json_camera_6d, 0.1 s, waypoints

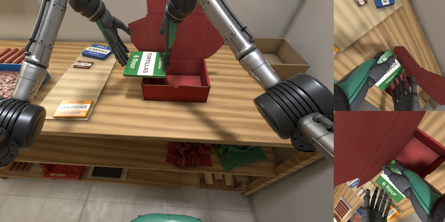R -70 -247 505, -89 8 44, 44 34 83, 51, tips 69 88 87, 34 146 93, 5 162 90, -24 153 85, -49 124 82. L -91 -244 501, 92 14 37, 40 -33 -86, 49, tips 69 -88 87, 34 -146 93, 5 -157 98, -22 -148 94, -49 -124 82. Base. Head 3 43. Camera 1287, -1 -64 -77
{"right": {"position": [-0.070, -0.247, 0.505], "rotation": [0.083, -0.938, 0.335, 0.439, 0.337, 0.833], "gripper": 0.051, "thumb": [0.069, 0.088, 0.087], "index": [0.034, 0.146, 0.093], "middle": [0.005, 0.162, 0.090], "ring": [-0.024, 0.153, 0.085], "little": [-0.049, 0.124, 0.082]}, "left": {"position": [-0.091, -0.244, 0.501], "rotation": [0.000, -0.935, 0.355, 0.397, -0.325, -0.858], "gripper": 0.049, "thumb": [0.069, -0.088, 0.087], "index": [0.034, -0.146, 0.093], "middle": [0.005, -0.157, 0.098], "ring": [-0.022, -0.148, 0.094], "little": [-0.049, -0.124, 0.082]}, "base": [0.000, 0.000, 0.000], "head": [0.045, 0.744]}

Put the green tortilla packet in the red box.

{"right": {"position": [-0.044, -0.248, 0.501], "rotation": [0.096, -0.934, 0.344, 0.364, 0.354, 0.861], "gripper": 0.036, "thumb": [0.068, 0.088, 0.087], "index": [0.034, 0.146, 0.094], "middle": [0.001, 0.154, 0.101], "ring": [-0.025, 0.148, 0.091], "little": [-0.049, 0.124, 0.082]}, "left": {"position": [-0.044, -0.247, 0.499], "rotation": [-0.001, -0.938, 0.347, 0.346, -0.326, -0.880], "gripper": 0.048, "thumb": [0.068, -0.087, 0.087], "index": [0.035, -0.146, 0.093], "middle": [0.005, -0.157, 0.097], "ring": [-0.018, -0.125, 0.114], "little": [-0.049, -0.124, 0.082]}, "base": [0.000, 0.000, 0.001], "head": [0.043, 0.736]}
